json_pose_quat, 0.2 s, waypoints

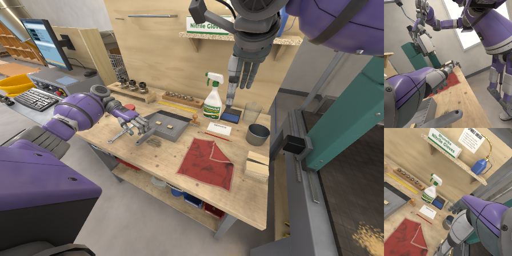R 456 71 1239, 0 0 -100, 100 0 0, 96, tips 15 -12 123, 21 106 124, 4 106 125, -13 107 122. L 369 418 1001, -13 -39 -91, -13 92 -38, 0, tips 64 -96 79, 23 -80 105, 5 -84 111, -13 -78 106. Camera 124 36 1396, 67 32 -67, 43 -90 0
{"right": {"position": [0.456, 0.071, 1.239], "rotation": [0.000, 0.707, 0.707, 0.001], "gripper": 0.096, "thumb": [0.015, -0.012, 0.123], "index": [0.021, 0.106, 0.124], "middle": [0.004, 0.106, 0.125], "ring": [-0.013, 0.107, 0.122]}, "left": {"position": [0.369, 0.418, 1.001], "rotation": [0.078, 0.052, -0.976, 0.196], "gripper": 0.000, "thumb": [0.064, -0.096, 0.079], "index": [0.023, -0.080, 0.105], "middle": [0.005, -0.084, 0.111], "ring": [-0.013, -0.078, 0.106]}}

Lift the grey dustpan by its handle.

{"left": {"position": [0.370, 0.412, 0.975], "rotation": [0.058, 0.019, -0.973, 0.221], "middle": [0.005, -0.084, 0.112]}}
